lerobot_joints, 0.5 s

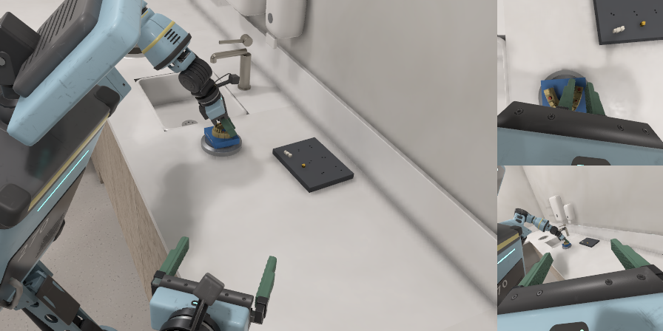R joints 76 38 -15 104 -59 72 -36, 488 -151 400, 3 100 -7, 100 -3 1, 110. L joints 63 120 -80 118 67 -21 -135, 297 632 70, 45 19 -87, 38 -93 0, 21. Torso joints 414. Base. Camera 604 -612 917, -16 78 -61, 97 23 5
{"right_j1.pos": 75.8, "right_j2.pos": 37.6, "right_j3.pos": -14.7, "right_j4.pos": 104.5, "right_j5.pos": -58.7, "right_j6.pos": 71.9, "right_j7.pos": -36.3, "right_grip.pos": 100, "left_j1.pos": 63.2, "left_j2.pos": 120.0, "left_j3.pos": -80.0, "left_j4.pos": 118.2, "left_j5.pos": 67.1, "left_j6.pos": -20.8, "left_j7.pos": -134.7, "left_grip.pos": 19, "t1.pos": 413.9, "forward.pos": 0.0, "left.pos": 0.0, "turn_left.pos": 0.0}

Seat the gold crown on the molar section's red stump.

{"right_j1.pos": 75.9, "right_j2.pos": 37.6, "right_j3.pos": -14.8, "right_j4.pos": 104.5, "right_j5.pos": -58.7, "right_j6.pos": 71.9, "right_j7.pos": -36.2, "right_grip.pos": 100, "left_j1.pos": 61.0, "left_j2.pos": 111.9, "left_j3.pos": -62.6, "left_j4.pos": 114.6, "left_j5.pos": 72.5, "left_j6.pos": -37.1, "left_j7.pos": -132.5, "left_grip.pos": 28, "t1.pos": 413.5, "forward.pos": 0.1, "left.pos": -0.1, "turn_left.pos": 0.0}
